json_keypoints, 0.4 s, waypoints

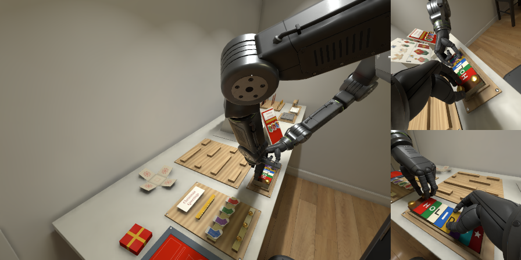R 320 -118 835, -9 64 -77, 99 16 2, 15, tips 14 20 105, 13 58 105, 5 36 62, -8 34 55, -17 33 50. L 338 -11 850, 0 -5 -100, -2 100 -5, 18, tips 14 -21 104, 20 -51 105, 6 -52 103, -8 -34 48, -18 -33 44. Base. Camera 236 597 1296, 49 -76 -42, -84 -55 2
{"right": {"points": [330.4, -194.9, 926.8, 303.0, -121.2, 834.5, 337.1, -115.6, 835.3], "thumb": [13.7, 20.2, 104.7], "index": [13.0, 58.3, 105.3], "middle": [5.4, 36.5, 62.5], "ring": [-8.2, 33.5, 55.4], "little": [-17.5, 32.7, 50.3]}, "left": {"points": [338.4, -5.7, 969.6, 337.5, 7.4, 848.8, 338.1, -30.1, 850.6], "thumb": [14.4, -21.2, 104.1], "index": [19.8, -50.7, 105.0], "middle": [5.5, -52.1, 103.3], "ring": [-7.6, -34.1, 48.4], "little": [-18.3, -33.1, 44.0]}, "base": [0.0, 0.0, 0.000]}

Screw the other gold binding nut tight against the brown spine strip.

{"right": {"points": [328.9, -195.0, 922.1, 299.9, -122.0, 829.2, 338.4, -115.8, 830.3], "thumb": [2.1, 16.1, 103.7], "index": [12.4, 58.8, 104.9], "middle": [4.9, 36.5, 62.6], "ring": [-8.2, 33.5, 55.7], "little": [-17.2, 32.7, 50.5]}, "left": {"points": [335.4, -3.0, 968.8, 326.9, 5.0, 848.3, 350.1, -16.1, 849.3], "thumb": [12.4, -22.2, 104.1], "index": [20.3, -42.5, 104.8], "middle": [5.5, -47.8, 105.0], "ring": [-8.7, -34.1, 55.4], "little": [-17.3, -33.1, 50.0]}, "base": [0.0, 0.1, 0.000]}
